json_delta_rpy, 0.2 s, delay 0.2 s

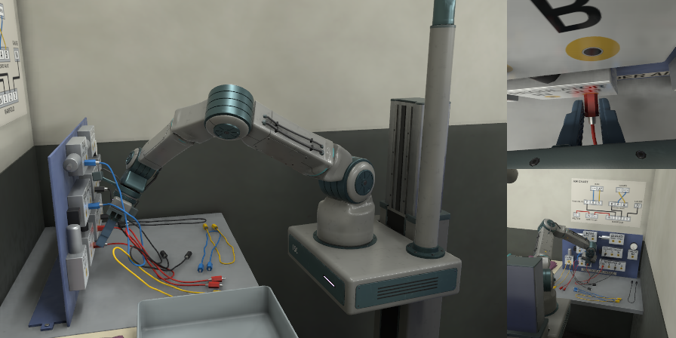R 667 -168 98, 53 15 -83, -5 -98 -21, 17. Base. Camera 648 1034 555, -30 -92 -23, -95 31 -1

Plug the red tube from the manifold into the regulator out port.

{"arm": {"position": {"x": -5.9, "y": 0.3, "z": 3.5}, "grip": 0.26}, "base": {"forward": -0.3, "left": 0.0, "turn_left": 0.0}}
